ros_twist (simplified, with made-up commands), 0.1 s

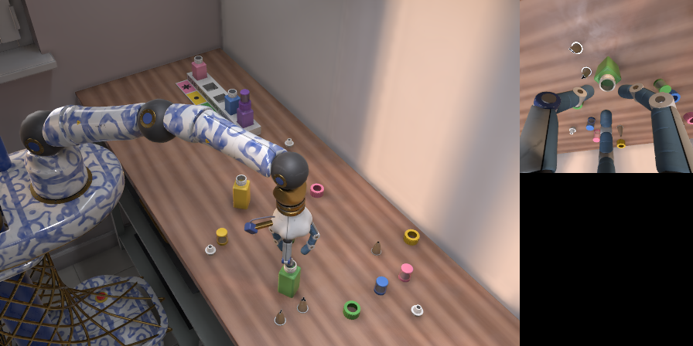R 432 -541 146, 5 -5 -100, 72 69 0, 39, tips 0 -28 146, 24 14 146, -24 14 147. Base. Camera -39 -1146 1110, 39 62 -69, 85 -53 1

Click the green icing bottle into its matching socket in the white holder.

twist: {linear: {x: -0.004, y: 0.001, z: -0.047}, angular: {x: 0.00, y: 0.00, z: 0.00}}
gripper: {position: 0.040}
thumb: {thumb_x: 0.000, thumb_y: 0.000, thumb_z: 0.000}
index: {index_x: 0.000, index_y: 0.000, index_z: 0.000}
middle: {middle_x: 0.000, middle_y: 0.000, middle_z: 0.000}
cmd_vel: {linear: {x: 0.000, y: 0.000}, angular: {z: 0.00}}
